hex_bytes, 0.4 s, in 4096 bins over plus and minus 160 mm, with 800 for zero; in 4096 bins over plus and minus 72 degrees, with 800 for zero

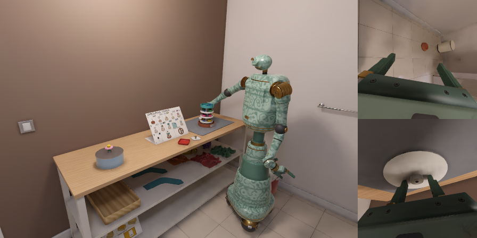R 335 734 2391, -20 84 50, -92 1 -39, 52. L 884 933 1356, 79 60 -10, 34 -57 -75, 110. Base. Camera 1621, 0 30 95, 100 0 0

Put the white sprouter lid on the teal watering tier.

7FB7FE801800800800F6A800800800800800800000800800800
